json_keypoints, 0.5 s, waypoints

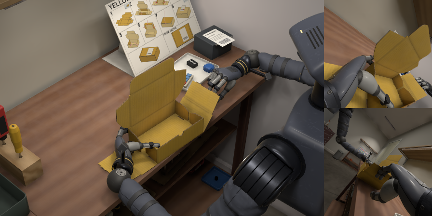R 522 -253 61, 13 71 -69, 6 69 72, 45, tips 15 16 125, 23 77 125, 6 77 125, -10 40 66, -22 39 60. L 588 58 57, -6 -99 -14, -100 6 2, 96, tips 21 30 115, 23 -125 114, 5 -101 126, -10 -38 59, -21 -38 54. Base. Camera -269 970 1227, 49 -58 -64, -76 -65 1
{"right": {"points": [507.2, -338.5, 144.8, 520.5, -276.1, 38.0, 524.2, -230.9, 84.8], "thumb": [15.1, 16.4, 124.6], "index": [23.4, 76.5, 125.3], "middle": [6.1, 76.5, 125.3], "ring": [-9.6, 40.3, 66.3], "little": [-21.6, 39.1, 59.7]}, "left": {"points": [595.6, 176.6, 73.7, 530.2, 61.5, 58.3, 646.0, 54.5, 55.8], "thumb": [21.3, 29.6, 114.8], "index": [23.4, -125.3, 114.2], "middle": [5.1, -100.9, 125.7], "ring": [-9.7, -37.9, 58.8], "little": [-21.1, -37.7, 54.3]}, "base": [0.0, 0.0, 0.000]}

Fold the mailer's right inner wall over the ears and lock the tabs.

{"right": {"points": [517.1, -255.3, 184.4, 527.3, -206.8, 70.2, 529.6, -155.4, 111.2], "thumb": [15.2, 16.4, 124.6], "index": [23.4, 76.3, 125.3], "middle": [5.8, 77.3, 125.5], "ring": [-9.7, 40.3, 66.2], "little": [-21.1, 39.1, 58.9]}, "left": {"points": [594.0, 176.7, 64.4, 528.9, 61.7, 47.3, 644.6, 54.5, 47.8], "thumb": [-2.5, 25.4, 113.5], "index": [23.3, -126.1, 113.9], "middle": [5.2, -96.7, 126.0], "ring": [-9.8, -38.1, 58.3], "little": [-20.7, -38.4, 55.2]}, "base": [-0.1, 0.0, 0.000]}
